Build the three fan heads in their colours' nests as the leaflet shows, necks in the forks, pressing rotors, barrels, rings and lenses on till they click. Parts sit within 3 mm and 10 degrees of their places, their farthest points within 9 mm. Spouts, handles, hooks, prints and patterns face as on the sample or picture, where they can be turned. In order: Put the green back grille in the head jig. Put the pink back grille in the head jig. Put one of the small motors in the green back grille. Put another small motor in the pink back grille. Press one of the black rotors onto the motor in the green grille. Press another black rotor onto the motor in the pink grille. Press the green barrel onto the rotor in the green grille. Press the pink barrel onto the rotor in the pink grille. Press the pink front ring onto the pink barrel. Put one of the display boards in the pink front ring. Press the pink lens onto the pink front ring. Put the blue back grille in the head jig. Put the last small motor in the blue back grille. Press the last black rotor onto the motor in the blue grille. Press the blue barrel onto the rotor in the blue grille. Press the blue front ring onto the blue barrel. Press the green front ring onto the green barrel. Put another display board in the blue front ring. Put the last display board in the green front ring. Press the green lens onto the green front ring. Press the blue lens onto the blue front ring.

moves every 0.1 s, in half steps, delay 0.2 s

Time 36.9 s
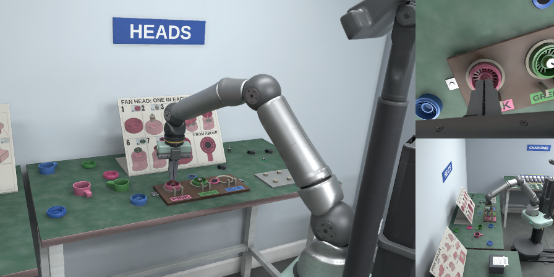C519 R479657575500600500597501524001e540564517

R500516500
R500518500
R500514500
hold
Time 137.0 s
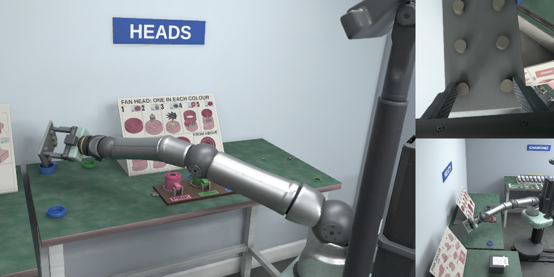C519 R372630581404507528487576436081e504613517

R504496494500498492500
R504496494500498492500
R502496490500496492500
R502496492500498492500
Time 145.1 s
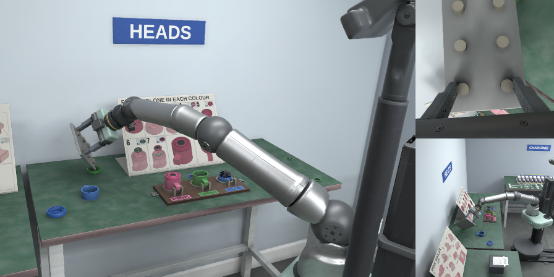C519 R399630582422561511545568442081e510592513

R517506461502482488500
R519506461502482488500
R524504455502484490500
R528504453502488494500e508462458
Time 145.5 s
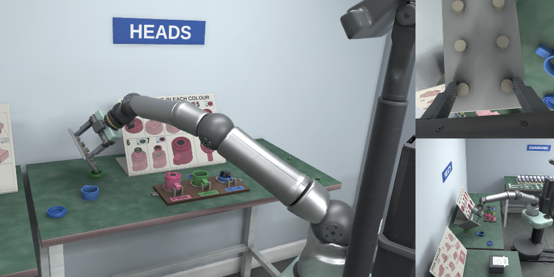C519 R402631575426568503557565449081e511590511

R524502459498494496500
R515498477498498498500
R508488492
R502478496
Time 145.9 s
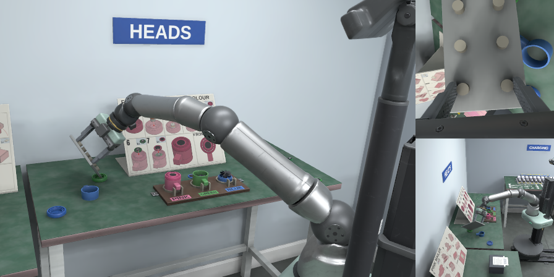C519 R408632565430571497565562456081e513583503

R500474502
R500480502
R500488500
R500494500
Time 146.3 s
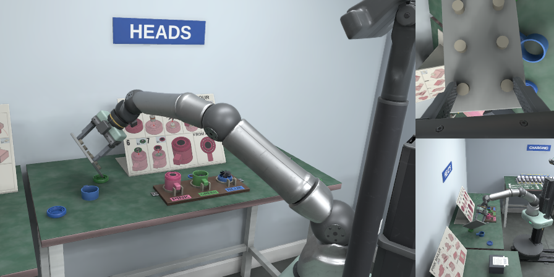C519 R409628564431572497565561455081e514581503

R500496500502500502500
hold
hold
R504476502502500500500
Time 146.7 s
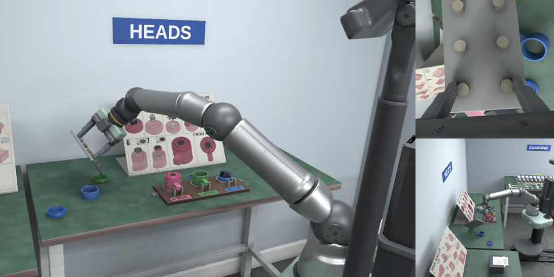C519 R409627564430572497565561455081e514581503

R514454503502500498500
R546446506506504494500
R576456511508508490500
R598474510508508488500
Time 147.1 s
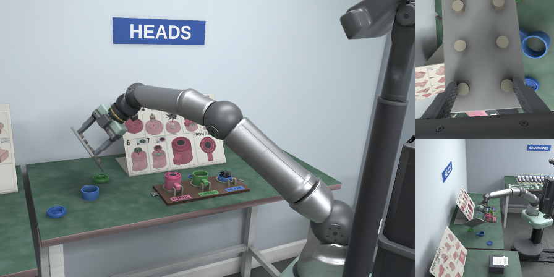C519 R411621565431573498566561456081e517576501

R609500514507508486500
R613512514507510484500e540452456
R615514516509512482500
R613516518509512482500
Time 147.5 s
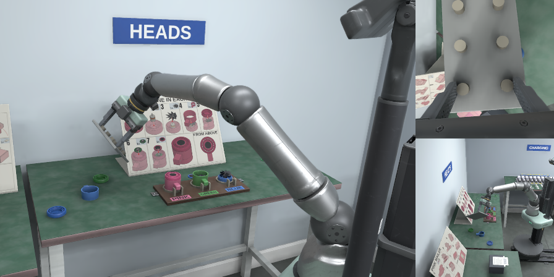C519 R430617567438578505568558455081e525566495

R613514522507512482500
R611516524505512480500
R611516526507512480500
R613516530507514480500
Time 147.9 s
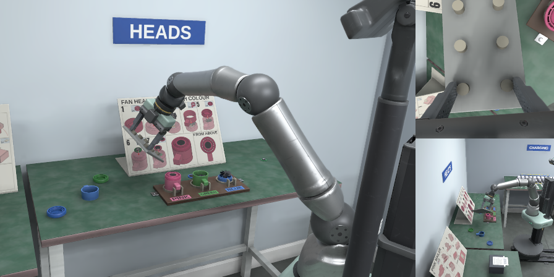C519 R455620571449585515571551451081e534558487

R613516532505516478500e514490487
R611516536505516478500e504498490
R609516536505516478500e502498496
R611516536503516478500
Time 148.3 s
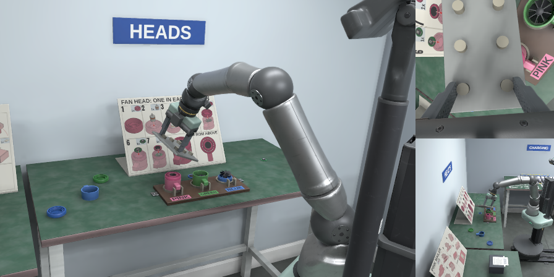C519 R482624578467591524573540444081e540554484

R610516538503516476500
R608516540503518476500
R608516540503520476500
R610516540503520478500
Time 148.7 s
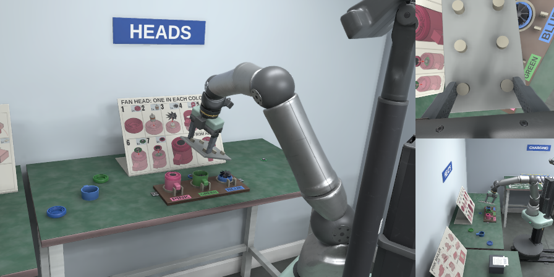C519 R503628585484595528571531437081e540553484

R608516538501518478500
R608516538499518476500e469526531
R608516538499520476500
R608514538499522478500
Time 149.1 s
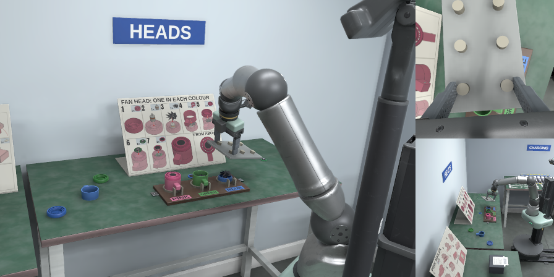C519 R527631594504595530566520427081e537556489

R608516538499520478500
R602524538499520478500
R595536534499520480500
R575558527497516484500
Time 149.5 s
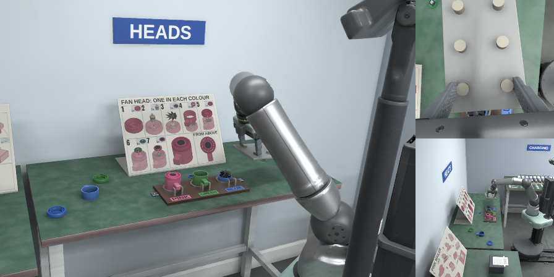C519 R551635602524594526556508418081e531562499

R553578518498510488500
R526582509
R508570504502502498500e477536521
R500548500e480528513
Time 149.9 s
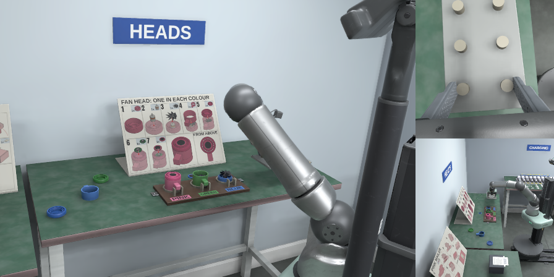C519 R568648609538590520546500411081e526571512

R498532500e488516506
R500522498e494510506
R500522500e494510506
R500518500e494510504
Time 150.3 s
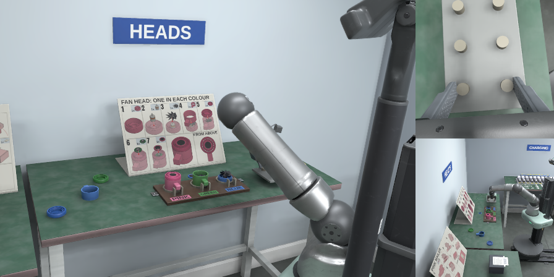C519 R569661609538590520545501411081e523577516

R498514500500500498500e494508502
Re496504502
R500500500502500498500
hold
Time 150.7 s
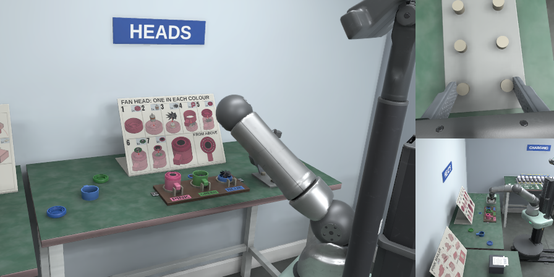C519 R569665609539590520545500411081e522579517

hold
R500500500500500498517
hold
hold
